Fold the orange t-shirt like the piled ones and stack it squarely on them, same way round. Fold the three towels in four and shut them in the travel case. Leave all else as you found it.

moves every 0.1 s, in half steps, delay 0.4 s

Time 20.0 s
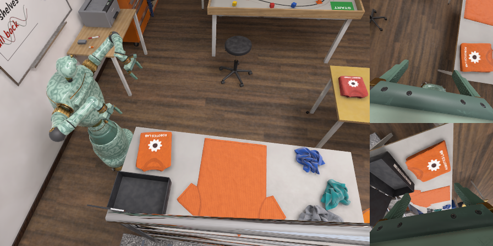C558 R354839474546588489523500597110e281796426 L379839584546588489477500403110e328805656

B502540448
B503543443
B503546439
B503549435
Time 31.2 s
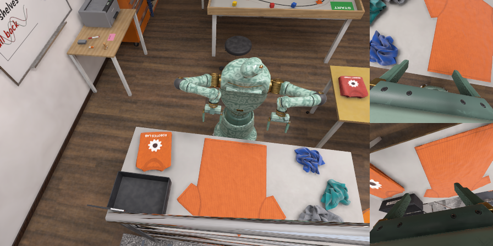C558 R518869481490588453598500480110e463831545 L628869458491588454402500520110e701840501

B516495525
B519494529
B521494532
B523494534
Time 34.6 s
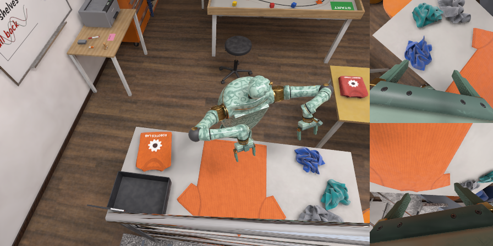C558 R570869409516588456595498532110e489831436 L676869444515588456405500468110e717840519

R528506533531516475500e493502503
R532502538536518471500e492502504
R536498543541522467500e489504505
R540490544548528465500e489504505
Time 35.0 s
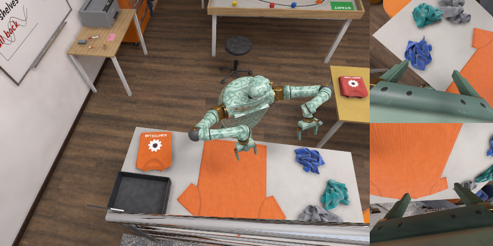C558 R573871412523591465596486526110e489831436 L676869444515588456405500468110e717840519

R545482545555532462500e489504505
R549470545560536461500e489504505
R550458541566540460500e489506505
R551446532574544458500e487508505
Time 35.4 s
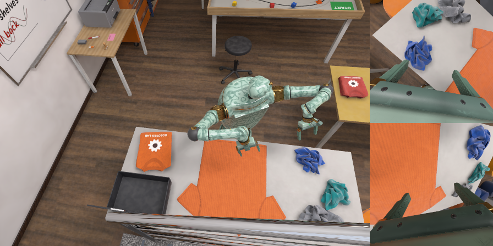C558 R580872420538591484593462506110e487831437 L676869444515588456405500468110e717840519

R550432522579550457500e486508507
R549420506587554457500e486508507
R542410487594556457500e486508507
R535404466599556456500e486508507
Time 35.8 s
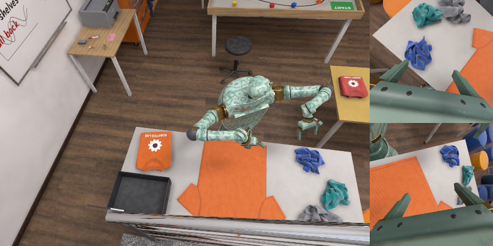C558 R590866429561579507575446462110e486832438 L676869444515588456405500468110e717840519

R524402444605558455500e486508507
R509406422611560457500e486510507
R493416399614560456500e486510507
R478432379616560453500e486510507
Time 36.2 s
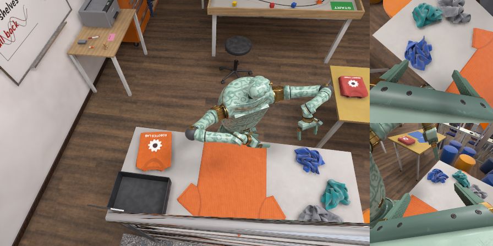C558 R600850430586547518535469412110e483833439 L676869444515588456405500468110e717840519

R459450364617560451500
R440472356618562449500
R422494354615564447500
R407518358612564448500
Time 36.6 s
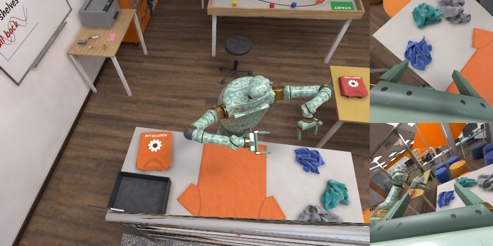C558 R603831414600509499495541409110e481834441 L676869444515588456405500468110e717840519

R391540369608566447500
R378558384601570447500
R371576406595572448500e489506509
R368586428591572450500
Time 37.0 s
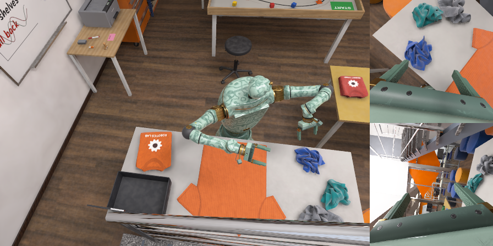C558 R591825385589494455495597476110e478835442 L676869444515588456405500468110e717840519

R370590453585572456500
R376594480579572461500
R386592505572568464500
R396586522567564468500
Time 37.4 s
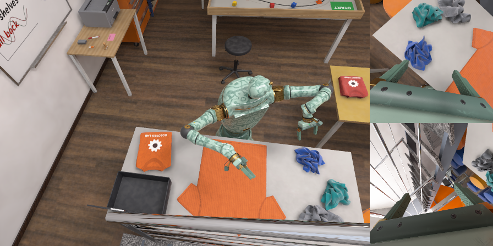C558 R567837360557513419538583541110e475837445 L676869444515588456405500468110e717840519

R409578535563560475500
R421568546557556480500
R433560554552550484500
R442548555548546486500
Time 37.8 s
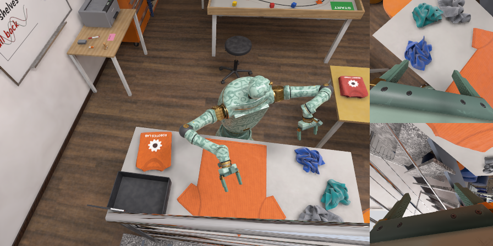C558 R541856355524550417581538546110e473838447 L676869444515588456405500468110e717840519

R453540553543540490500
R462530549536534493500
R469524546531528494500
R472518541527524496500
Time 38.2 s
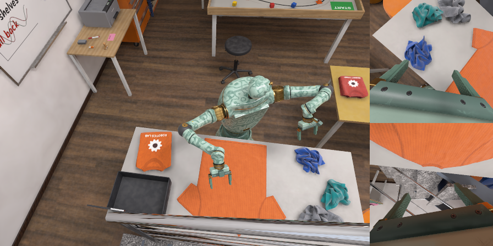C558 R524871364505578438598509518110e471838449 L676869444515588456405500468110e717840519

R479512534521518497500e498506499
R485508526516514498500
R489506519513510499500
R492502512508506498500
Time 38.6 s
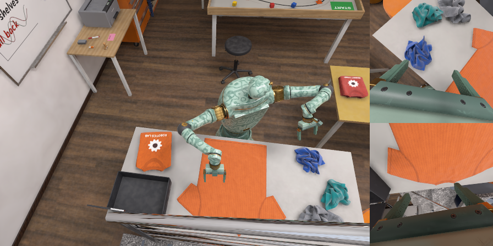C558 R516878374498592461600500494110e470838450 L676869444515588456405500468110e717840519

R498500506
R498500503
R499500502
hold
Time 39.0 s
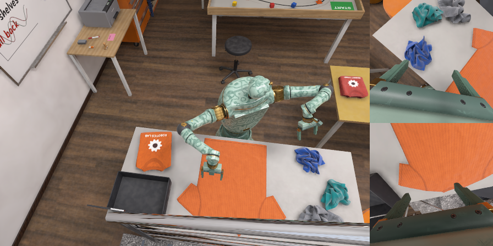C558 R512880380495596473599500483110e469839451 L676869444515588456405500468110e717840519

R500500500500500500460
R480508494500500500460
R454518486499500502460e486534503
R437528479500500500473e481552504
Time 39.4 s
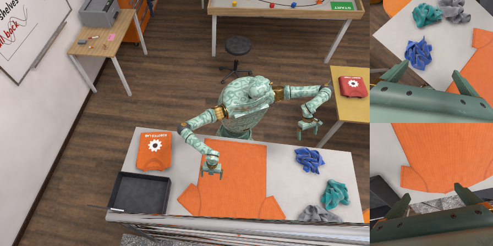C558 R512880381496597474598499482110e469839451 L676869444515588456405500468110e717840519

R432530479e483548503
R432528479e487536505
R434528480499500502500e490522508
R434530480e491518506
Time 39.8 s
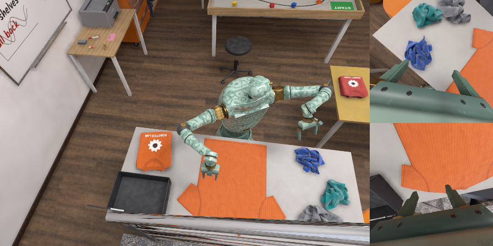C558 R508882380495597474598500482068e468842451 L676869444515588456405500468110e717840519

R434528477
R432528479
R434528480499500502500
R434528480
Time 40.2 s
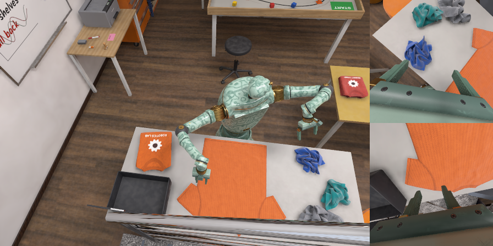C558 R494889375496597475598500482050e465850453 L676869444515588456405500468110e717840519

R435530478
R435528478
R435528478
R448536484
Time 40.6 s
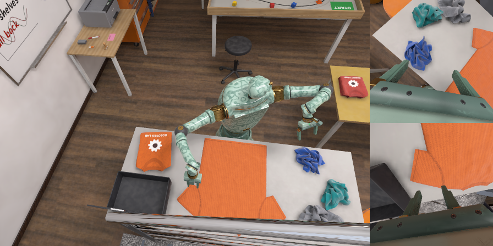C558 R480895370496597475598500482050e464853453 L676869444515588456405500468110e717840519

R468550490
R480560494
R483562496
R483560496
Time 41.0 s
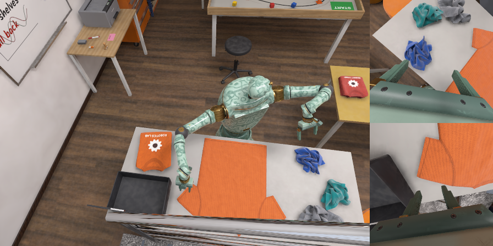C558 R466901365496597475598500482050e465854452 L676869444515588456405500468110e717840519

R483560496
R489542498
R496518499
hold
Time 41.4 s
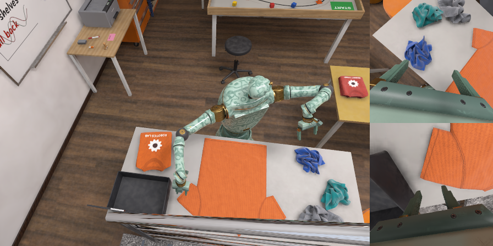C558 R460913364495597475598500482050e465857450 L676869444515588456405500468110e717840519

hold
hold
R499498502502500501500
R497506501
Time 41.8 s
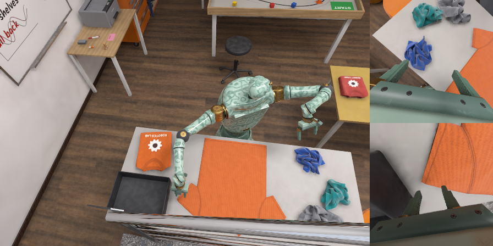C558 R458922363495597474598500482050e466859449 L676869444515588456405500468110e717840519

R492528497e508500491
R486548496e512508486
R483556493e515516481
R484554494e517516482
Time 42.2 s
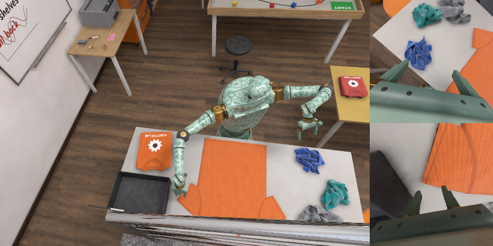C558 R458922363495597475598501482050e466859449 L676869444515588456405500468110e717840519

R491536499
R497520501
R499514502
R500514500
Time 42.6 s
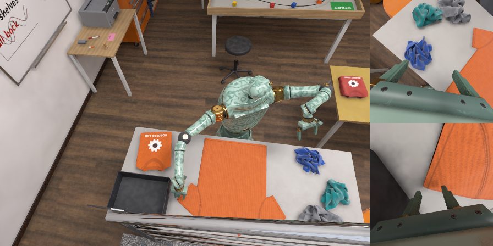C558 R455933362495597475598501482050e469861446 L676869444515588456405500468110e717840519

hold
hold
hold
hold
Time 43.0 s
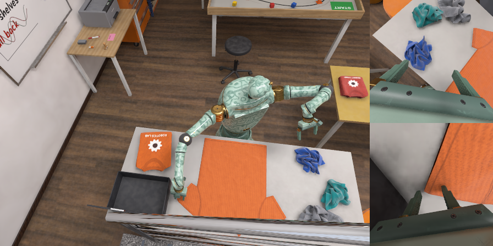C558 R454938362495597475598501482050e470863444 L676869444515588456405500468110e717840519

R500504500
R500506500
hold
R499500502
hold
